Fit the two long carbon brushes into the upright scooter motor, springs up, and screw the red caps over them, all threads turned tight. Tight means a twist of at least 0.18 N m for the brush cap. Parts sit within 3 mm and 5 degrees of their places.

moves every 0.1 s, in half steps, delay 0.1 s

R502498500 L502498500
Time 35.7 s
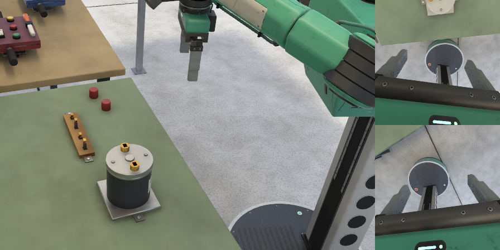C536 R524641588501600499486501599110e548599677 L513631483500600499485501599110e580588419

B500500506
B500500520
B500500538
B500500552
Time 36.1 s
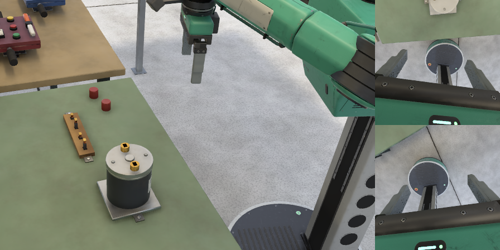C536 R522641582501600499480501598110e541599671 L517631476500600499480501598110e588588416

B500500560
B500500561
B500500554
L503498503 B500500540
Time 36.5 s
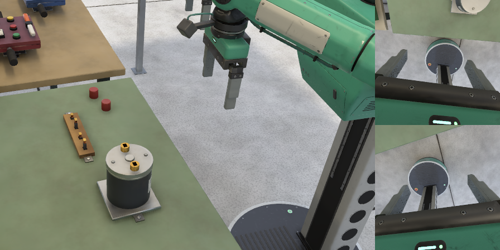C536 R519641559501600500463501593110e523599652 L534631453500600499462501593110e612588409

B500500522
hold
R501500504
hold
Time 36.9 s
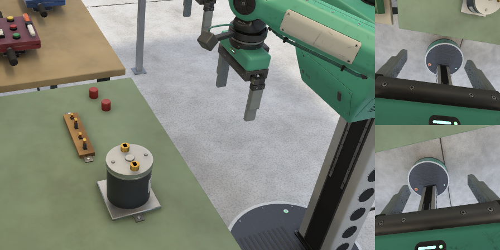C536 R519641556501600499460501592110e519599648 L536631451500600499460501592110e618588408

hold
hold
R484510496500506500460
R465526493500512500460
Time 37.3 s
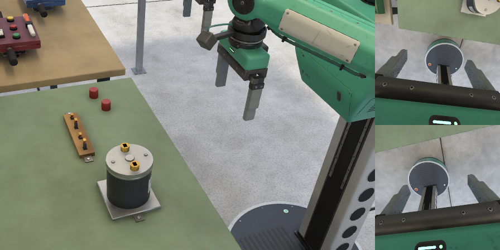C536 R517643556501600499463501593096e519599647 L536631451500600499460501592110e617588408

R441542488500522500460
R428554485500532502460
R418560482500542502464e483520477
R416562482500546502500e482518473
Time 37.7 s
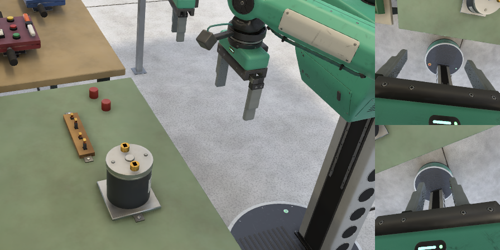C536 R501654552501600499487501599031e516604644 L536631451500600499460501592110e617588408

R414562481500552502500e479520466
R414562481500556502500e478524464
R414562481500558502500e477524457
R414560481500560502500e478524456
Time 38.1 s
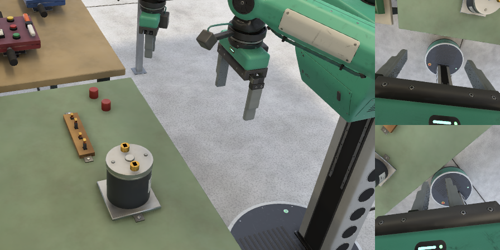C536 R483668548501600500527500596031e512608637 L536631451500600499460501592110e617588408

R414560479500560502500e479524452
R412562481500562502500
R413562479499560504500
R414560479499558504500
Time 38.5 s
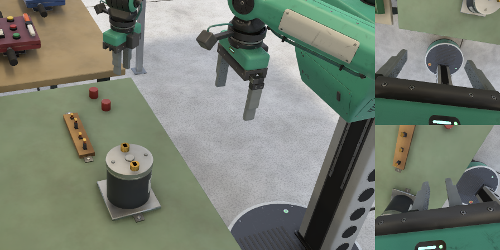C536 R465681544500600500565500576031e508613627 L536631451500600499460501592110e617588408

R414560479500554502500
R414560479498550501500
R418566480500544502500
R426570482500538502500
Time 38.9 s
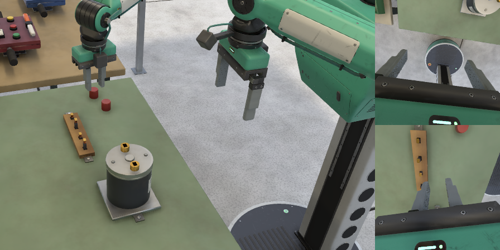C536 R449694541501600500585499553031e504622614 L536631451500600499460501592110e618588408

R442576486500526502500
R459578490499514504500
R479564495499506504500
R493544496
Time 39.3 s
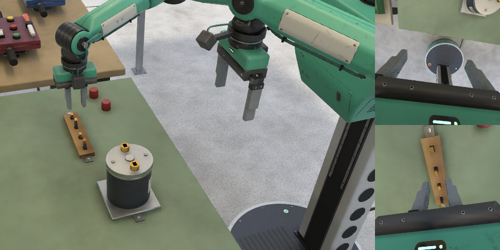C536 R439710539500600501591499541031e503632603 L536631451500600499460501592110e618588408

R500520500e500510484
R502506499
hold
hold
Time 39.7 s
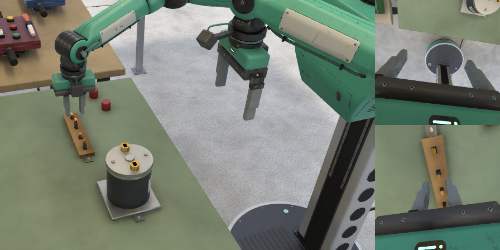C536 R439713538500600500591500541031e503633602 L536631451500600499460501592110e618588408

hold
hold
R503496503
R505494503
hold
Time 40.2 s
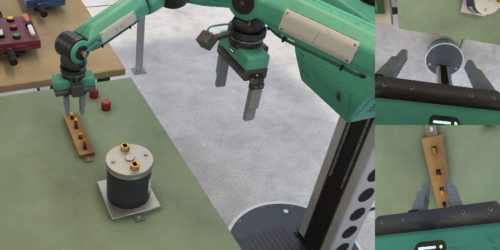C536 R439712539500600500591500541031e503632603 L536631451500600499460501592110e618588408

hold
hold
R501510502
R501522504
R503530505
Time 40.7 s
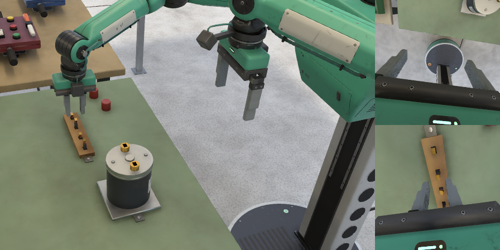C536 R439714539500600500591500541031e503634603 L536631451500600499460501592110e618588408

R501532504
R501530502
R501522502
hold
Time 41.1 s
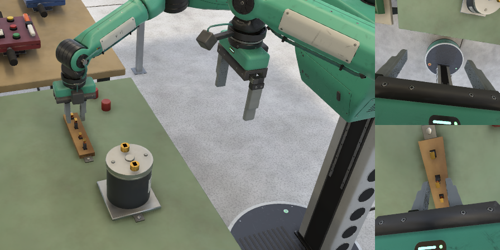C536 R439721539500600500591500541031e503637602 L536631451500600499460501592110e618588408

R504502501
hold
hold
R501498502500500500470
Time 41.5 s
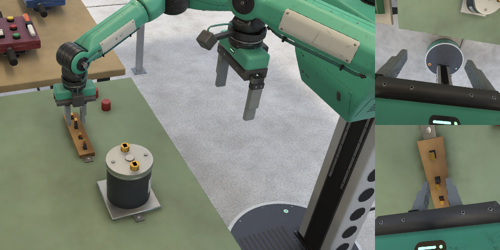C536 R439721539500600500591500541031e503637602 L536631451500600499460501592110e618588408

hold
hold
hold
R504494501
R507474498
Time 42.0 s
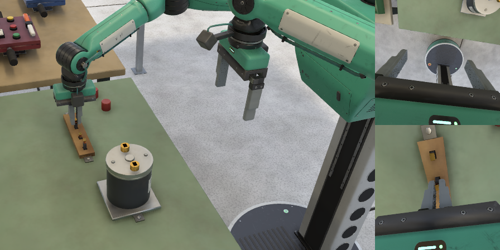C536 R439721539500600500591500541007e503637602 L536631451500600499460501592110e618588408

R510452492
R523432473
R536424451
R549430432
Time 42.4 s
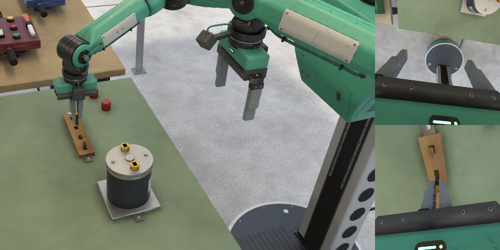C536 R442711536500600500591500541007e503630602 L536631451500600499460501592110e618588408

R558444421
R563452417
R564454415
R562454414e510476441
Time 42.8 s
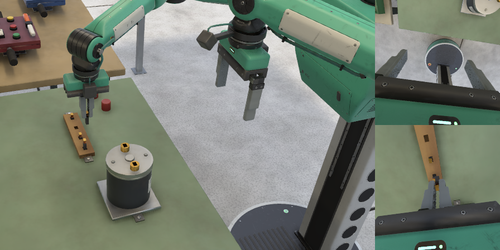C536 R454699519500600500591500541007e504624594 L536631451500600499460501592110e618588408

R564456415e512476435
R564454415
R564454415
R561454416
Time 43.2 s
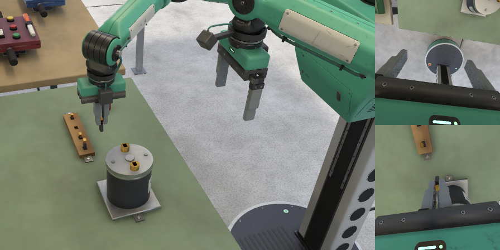C536 R468689498500600500591500541007e507619582 L536631451500600499460501592110e618588408

R561454416
R563456417
R564456415498498500500
R561468418
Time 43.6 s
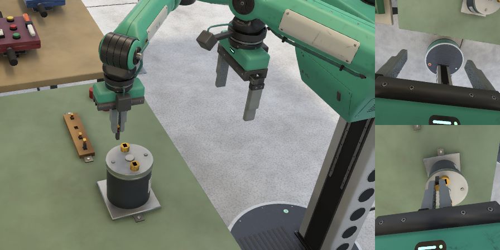C536 R479681482500600500591500541007e512615567 L536631451500600499460501592110e618588408

R555486427
R536510451
R518524476
R505520495
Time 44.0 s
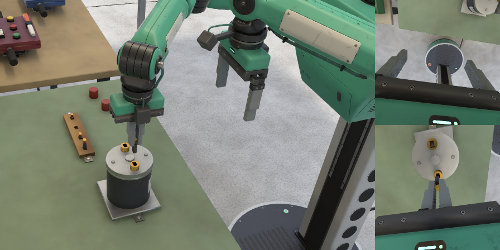C536 R488681468501600500591499542007e517617557 L536631450500600499460501592110e617588408

hold
hold
hold
hold
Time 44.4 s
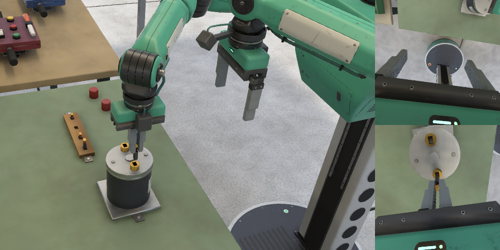C536 R488682468500600500591500542007e517617557 L536631451500600499460501592110e617588408

R501502504
R499506504500502500500
R499508504
R501508502
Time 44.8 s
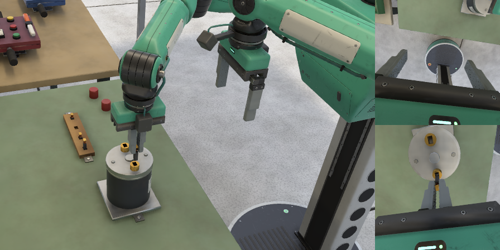C536 R488683468501600500591500541007e517618556 L536631451500600499460501592110e617588408

R501510502
R501510504
R501510504
R501508504
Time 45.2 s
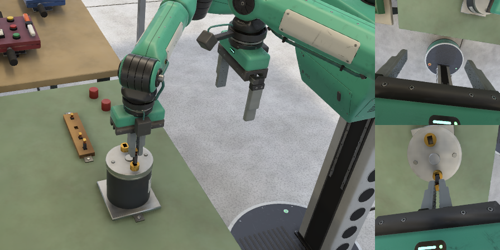C536 R488686468501600500591500541007e516619556 L536631451500600499460501592110e617588408

R501510502
R501510502
R501510502
R501508502
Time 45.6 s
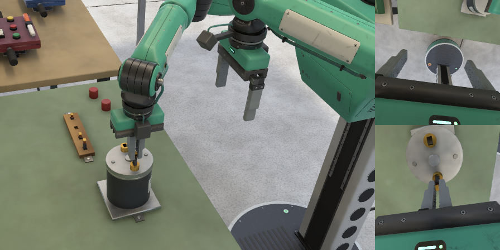C536 R488688468500600500591500541007e516621556 L536631451500600499460501592110e617588408

R501510502
R501510502
R501512502
R501510502
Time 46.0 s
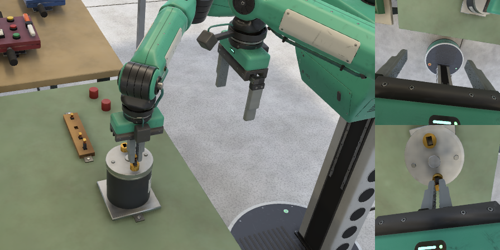C536 R488690468501600500591499541007e516622556 L536631451500600499460501592110e617588408

R501510502
R501508502
R501506502
hold
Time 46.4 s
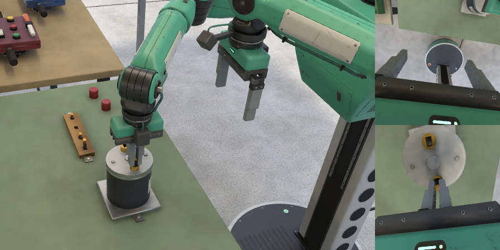C536 R488693468501600500591499541007e516623556 L536631451500600499460501592110e617588408

hold
hold
R501498502500500502523
hold
hold
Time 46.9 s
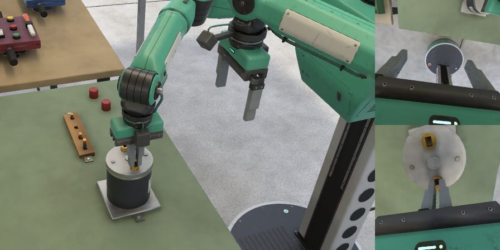C536 R488693468500600500591500541020e516623556 L536631451500600499460501592110e618588408

R501494504
R500478508
R494460515e501476506
R477454538
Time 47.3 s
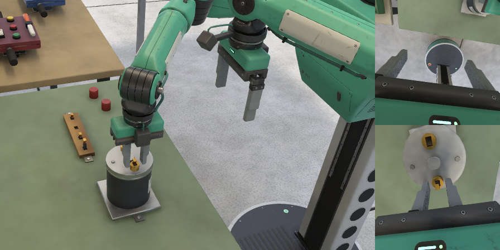C536 R487689469500600500591500541030e516620557 L536631451500600499460501592110e617588408

R459462558
R445482575
R439504582
R437522583500500498500
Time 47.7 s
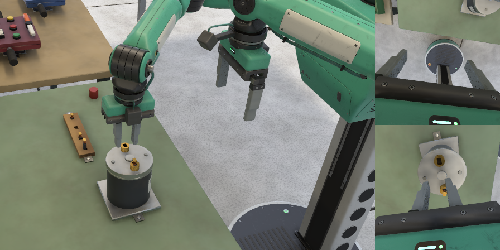C536 R477685482500600500591500541030e511617569 L536631451500600499460501592110e617588408

R440534580
R442544577
R445548575
R445552573
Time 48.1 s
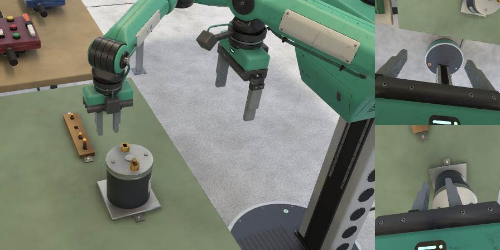C536 R466693496500600500591500541030e507623580 L536631451500600499460501592110e618588408

R445554573
R449558568
R454564561
R464570549
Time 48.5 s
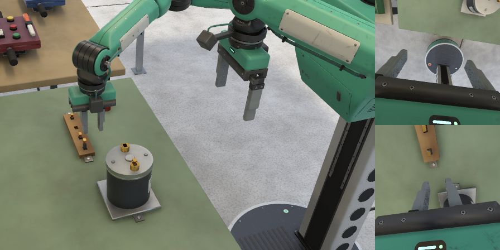C536 R455705511501600500591499541030e505630587 L536631451500600499460501592110e618588408

R476572533
R487560520
R496542507
R501520502500498502500
